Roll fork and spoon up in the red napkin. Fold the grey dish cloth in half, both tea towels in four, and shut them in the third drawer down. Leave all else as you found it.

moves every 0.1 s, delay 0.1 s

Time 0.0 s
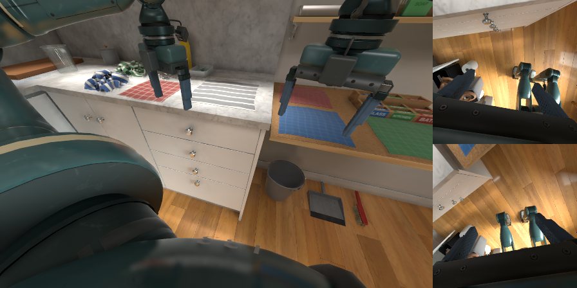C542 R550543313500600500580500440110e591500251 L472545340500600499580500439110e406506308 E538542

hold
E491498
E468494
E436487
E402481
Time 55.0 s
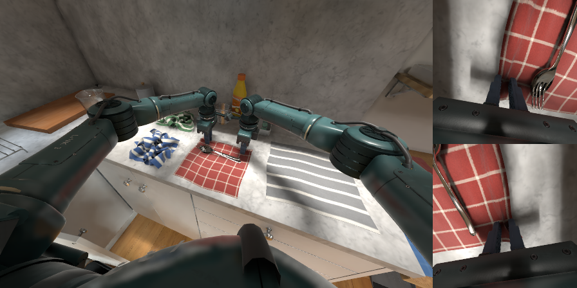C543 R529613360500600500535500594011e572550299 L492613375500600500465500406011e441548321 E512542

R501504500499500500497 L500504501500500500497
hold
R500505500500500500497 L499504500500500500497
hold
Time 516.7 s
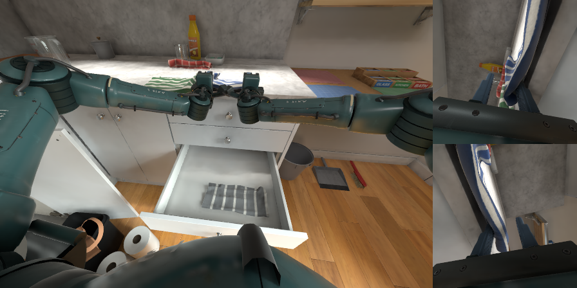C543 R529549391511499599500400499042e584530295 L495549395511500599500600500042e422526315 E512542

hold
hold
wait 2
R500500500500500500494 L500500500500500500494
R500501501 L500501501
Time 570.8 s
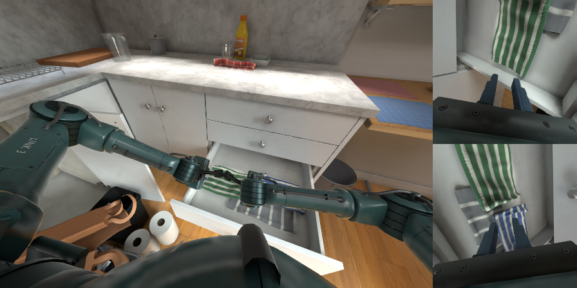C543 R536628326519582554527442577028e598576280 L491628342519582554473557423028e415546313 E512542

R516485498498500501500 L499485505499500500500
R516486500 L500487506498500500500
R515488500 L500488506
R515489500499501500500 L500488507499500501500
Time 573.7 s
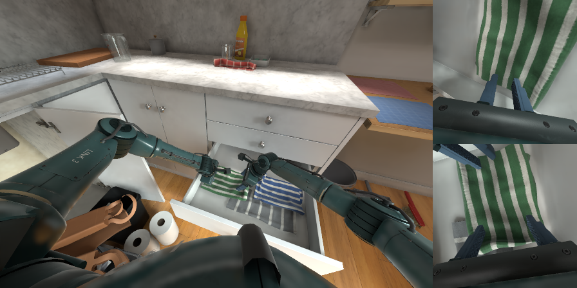C543 R529657350462591516534498594080e588584280 L499660359514591540470542415028e438560318 E512542

hold
hold
hold
hold
L500501501
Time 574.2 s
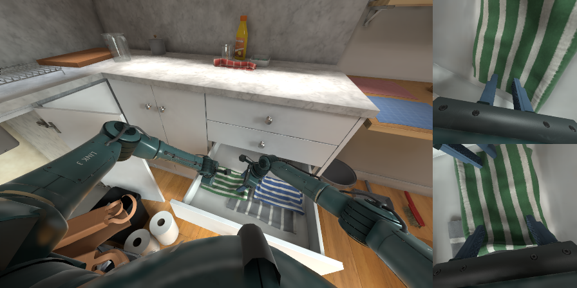C543 R530660351460591514533500594080e586585280 L499662360514591540470542415028e439561317 E512542

hold
L500502500
L500503500
L500503500
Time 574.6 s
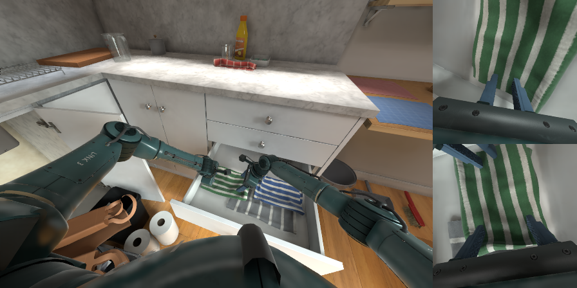C543 R530660351460591514533500594080e586585280 L499662360514591540470542414028e439562317 E512542

L501502500
hold
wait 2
R501500500 L500501500
R503500499 L500502500
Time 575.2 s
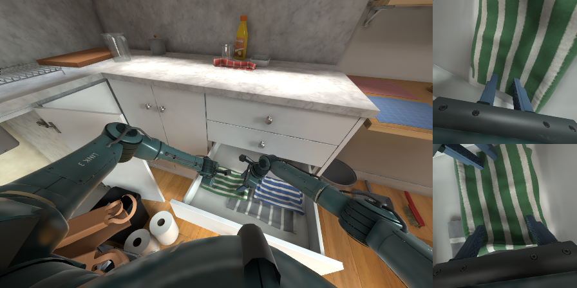C543 R530660351460591514533500594080e586585280 L499663360514591540470542415028e439562317 E512542

R505500498
R505500498
R505500498
R506501498499500500500 L500502500
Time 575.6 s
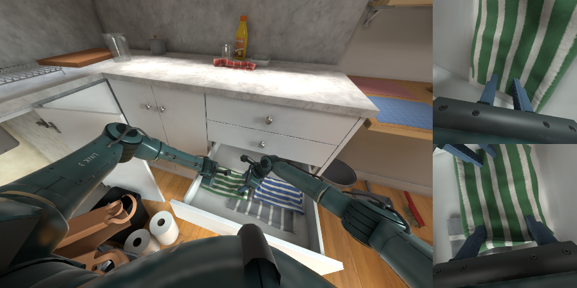C543 R532660350460591514533500594080e588585280 L499663360514591540470542415028e439563317 E512542

R506501498
R506501498
R505500497
R505500497
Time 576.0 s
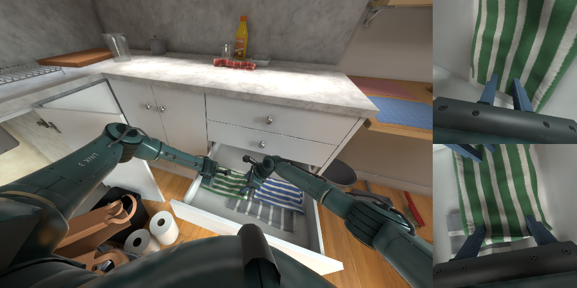C543 R534660350460591514533500594080e589586279 L499663360514591540470542415028e439563317 E512542

R505501498
R506502498
R506502498500500499500
R505501498
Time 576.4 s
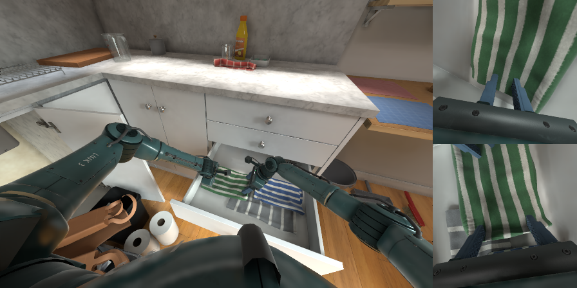C543 R536660349460591514533500594080e591586278 L499663360514591540470542415028e439563317 E512542

R505501498499500499500
R506502498499500499500
R506503498
R506503498499500498500
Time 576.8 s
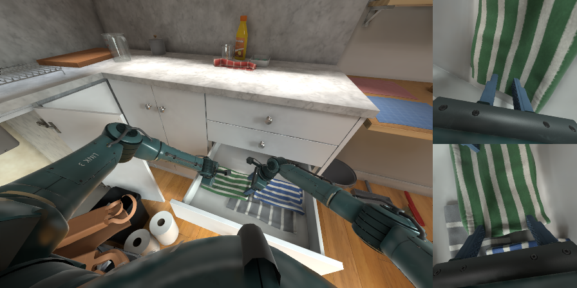C543 R539661348462591513533500594080e592586277 L499663360514591540470542415028e439563317 E512542

R505503498
R505502499
R506503498500500498500
R506501498499500498500
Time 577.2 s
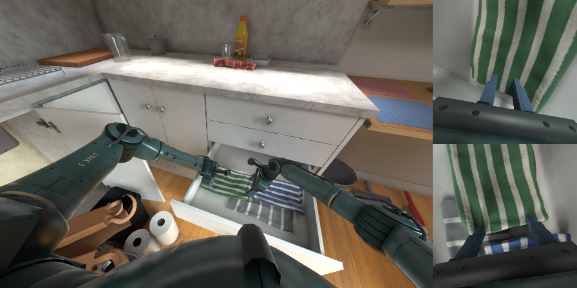C543 R541662347463592512533501594080e593586277 L499663360514591540470542415028e439563317 E512542

R505501498499500498500
R506500498499500498500
R505500498499500497500
R503500499
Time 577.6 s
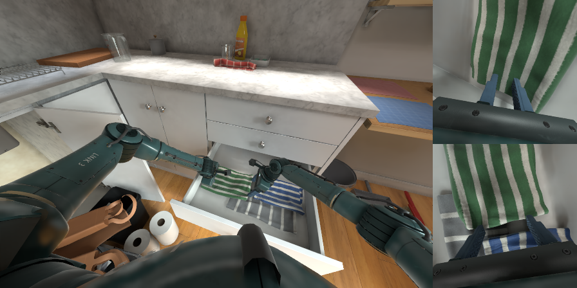C543 R544663346466593511533500594080e594585276 L499663360514591540470542415028e439563317 E512542

hold
hold
R501494499e506495501 L499495497
R503488499501500499500 L498487495
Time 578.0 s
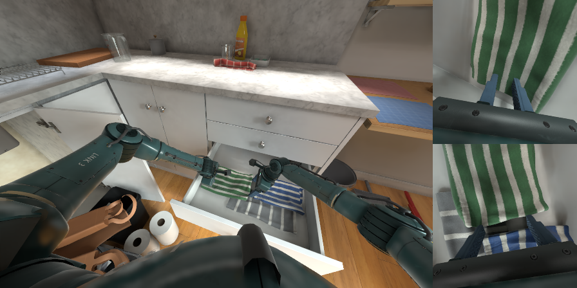C543 R544663346468594511533500594080e594585277 L499663360514591540470542415028e439563317 E512542

R504483499 L498479494
R504482498502500499500 L497476493
R506481498503501497500 L496472492
R508482498504502495500 L495469491502500499500
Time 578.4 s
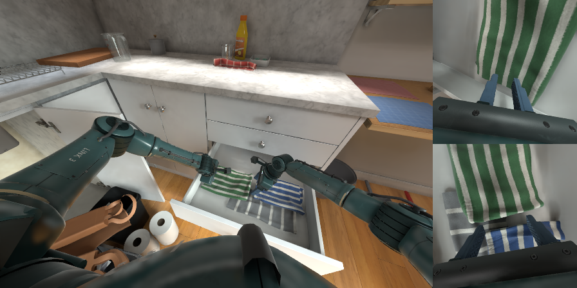C543 R546656345469594513533498594080e599581276 L498655358514591540470542415028e435557318 E512542

R510482499506502493500 L492466490504500498500e479478499
R512483499507502491500 L489463489504500498500
R514484499508502490500 L486463490504499498500
R515485500508503489500 L484464490505500498500
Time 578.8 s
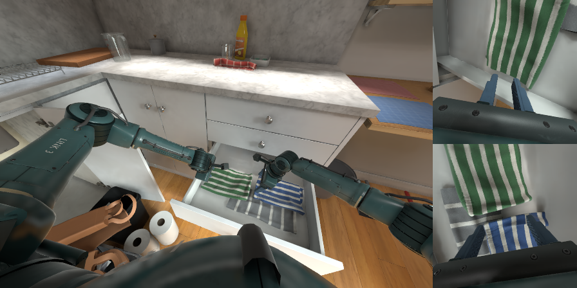C543 R550648345479595522535487593080e606577274 L495641353516588544471547417028e426548317 E512542

R515488500508503490500 L482467491505500499500
R514491500507502491500 L481470492504500499500
R514494500506502492500 L482474493503500499500
R513495500506502492500 L484478494503500499500
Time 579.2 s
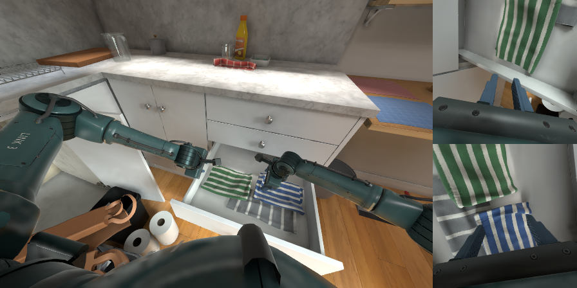C543 R556643345494594534536470589080e610575272 L487626349518585550472553420028e413541312 E512542

R511497500505501494500 L485481496503500499500
R509498500504501495500 L487485496502500499500
R505499500 L492491498
hold
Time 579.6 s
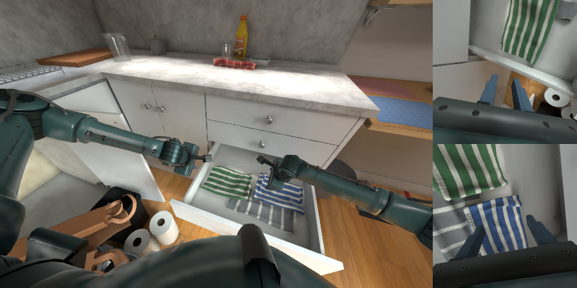C543 R562641345504591542534460585080e612574270 L480617347519582554473557423028e403537306 E512542

hold
hold
R505502504501500498494
R510505509501500497500
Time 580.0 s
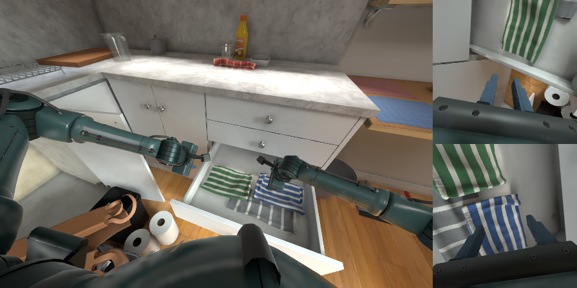C543 R562641345504591542534459585079e612574270 L480617347519582554473557423028e403537306 E512542

R512506511501500497494e498497504
R511506510502500497500
R511506509502500497494
R510508509502500497500
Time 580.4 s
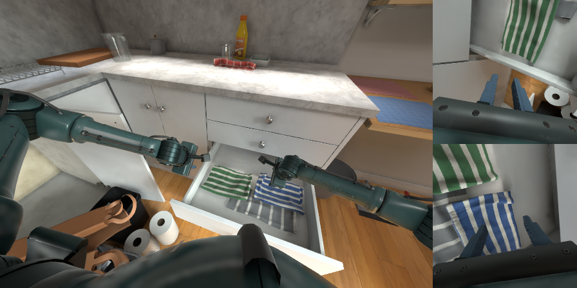C543 R567644350508589544532456584064e611574271 L480617347519582554473557422028e404537306 E512542

R509508509502501497494
R508509509501500496500
R508509509501500496494
R507509508502500497500
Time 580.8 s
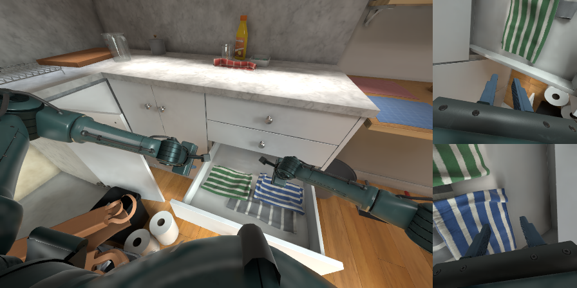C543 R570648354513588546530452583052e609575272 L480617347519582554473557422028e404537306 E512542

R506510508502500497494
R505511508502500497500
R504514509502501497494
R503516509502501499500
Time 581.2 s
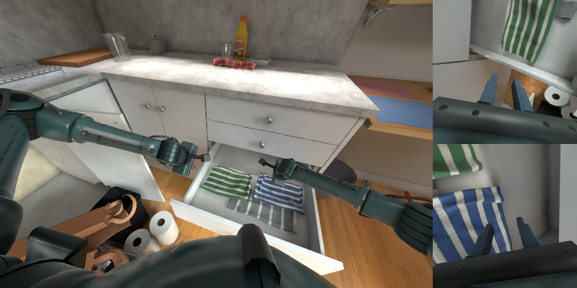C543 R573652357517586548528449581040e606577274 L480617347519582554473557422028e404537306 E512542

R503516507502500499494
R501514506502499499500
R497509505502500499494
R492505504501500500500
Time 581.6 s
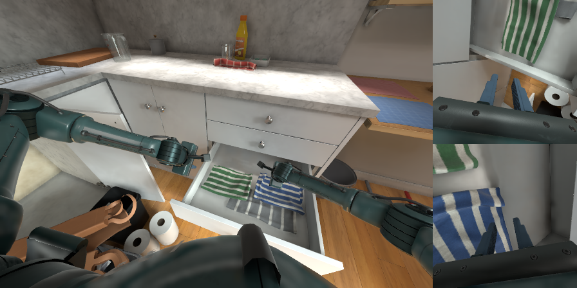C543 R573658360518584551527446580028e602580275 L480617347519582554473557422028e404537306 E512542

R486502505500500500494
R481501508500500500500
R479502508500500500494
R481503507
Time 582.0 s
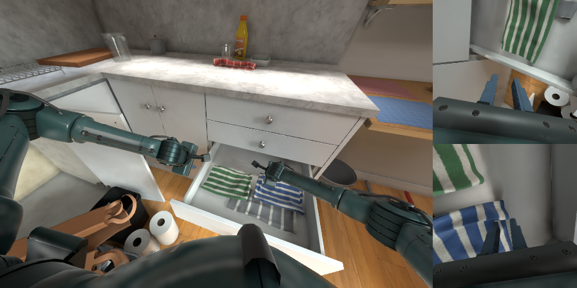C543 R567659363518584551527446579016e597582277 L480617347519582554473557422028e404537306 E512542

R482505506500500500495
R483504506
R484501505
R488496503
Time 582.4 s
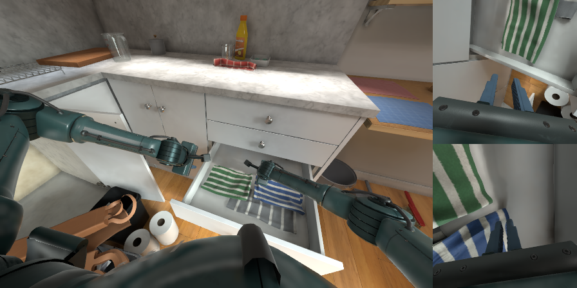C543 R559661365518584551527446579009e589583280 L480617347519582554473557422028e404537306 E512542

R490490499
R493486495e508492502
R495485493499500501503e511491501
R497486492498500501503 Le502496501
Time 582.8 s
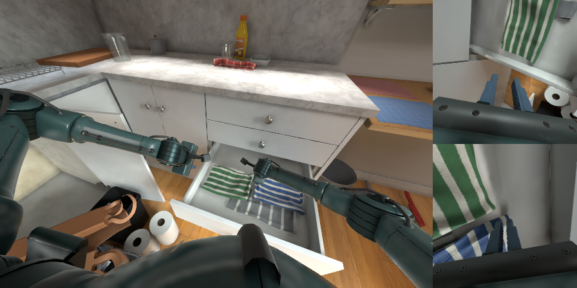C543 R555656364518584551528446580012e590581282 L480617347519582554473557422028e404537306 E512542

R497486492498500501496
R498487491
R497488491499500500500
R498487491499500500500
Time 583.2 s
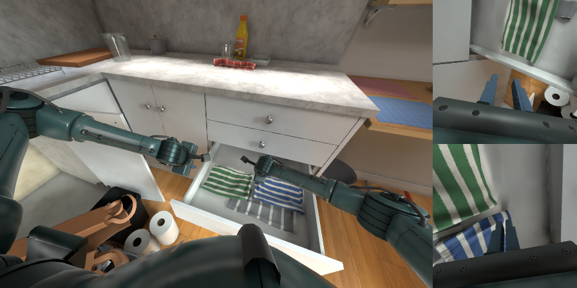C543 R554651360517585549528448581005e593580281 L480617347519582554473557423028e404536307 E512542

R498487491498500501500
R499488491
R499489491
R499489490499500500500
